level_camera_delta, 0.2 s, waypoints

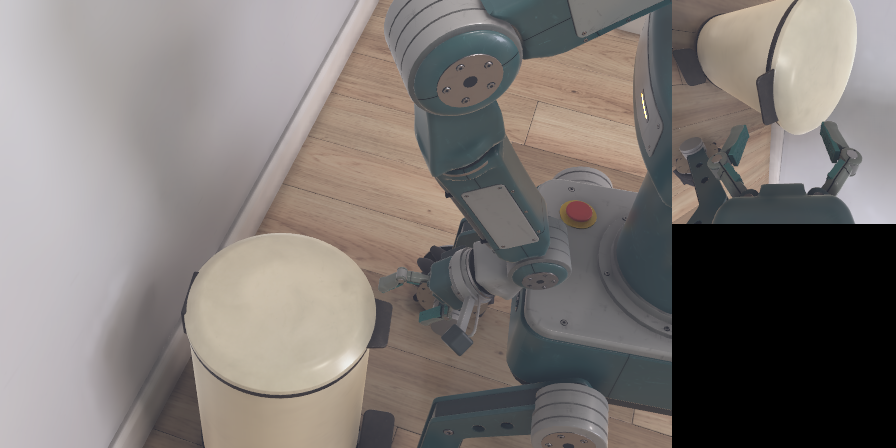R 124 987 689, -70 70 12, -69 -71 10, 70. Camera 1390, 3 77 64, 100 -4 0

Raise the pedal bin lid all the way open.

R482520500500501500500
